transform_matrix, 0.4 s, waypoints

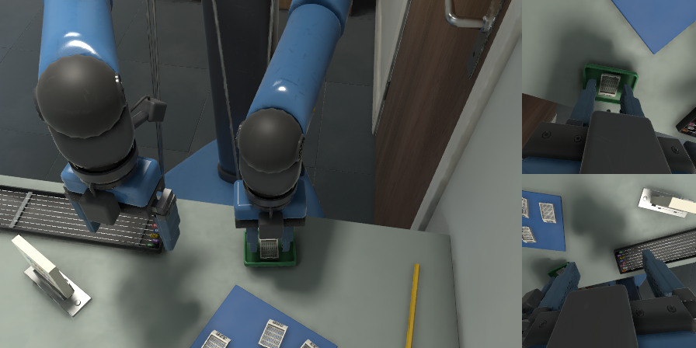R 510 44 928, 0 0 -100, 0 -100 0, 94. L 417 200 812, 0 0 -100, 28 -96 0, 38. Camera 788 288 1457, -60 -16 -78, -25 97 0
right matrix: 1.000 0.000 -0.001 0.510 0.000 -1.000 0.000 0.044 -0.001 0.000 -1.000 0.928; gripper: 0.094
left matrix: 0.959 0.283 0.001 0.417 0.283 -0.959 0.004 0.200 0.002 -0.003 -1.000 0.812; gripper: 0.038

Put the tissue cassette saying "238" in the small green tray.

right matrix: 1.000 0.000 0.000 0.509 0.000 -1.000 0.000 0.044 0.000 0.000 -1.000 0.929
left matrix: 0.962 0.274 0.003 0.417 0.274 -0.962 0.004 0.201 0.004 -0.003 -1.000 0.882; gripper: 0.094
